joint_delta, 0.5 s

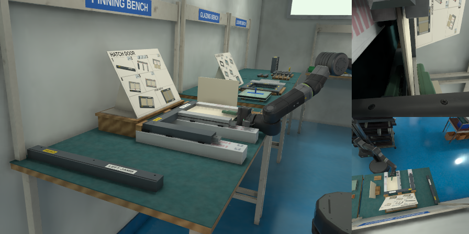R joints -49 91 25 75 -63 30, 756 481 843, 98 -18 0, 0 0 100, 22. Torso joints 483. Base. Camera 399 1771 1202, 41 -87 -28, -90 -44 4

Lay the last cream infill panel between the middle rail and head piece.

R467464596492456556500 B500500500
